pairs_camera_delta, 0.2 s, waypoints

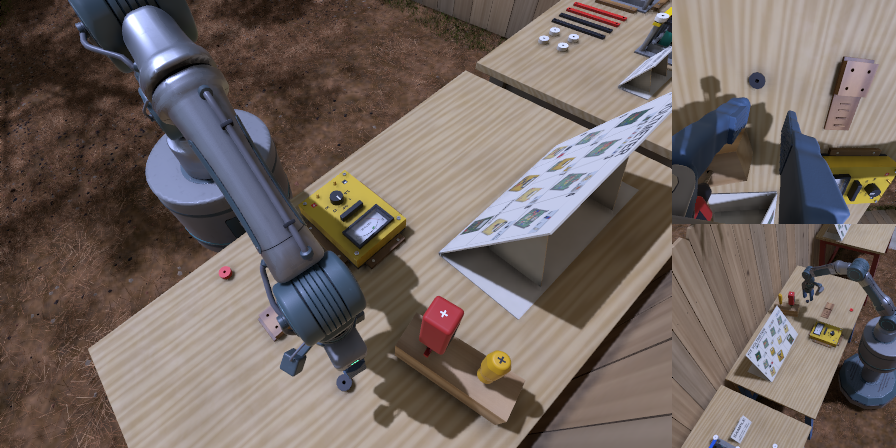R 4 190 596, 9 46 89, -50 -75 43, 43. Base. Camera 697, -13 -53 -84

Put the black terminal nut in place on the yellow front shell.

position x=-6 y=+49 z=+6 rotation rx=+0.5 ry=+0.2 rz=+1.6 | base forward=+0 left=+0 turn_left=+0.0
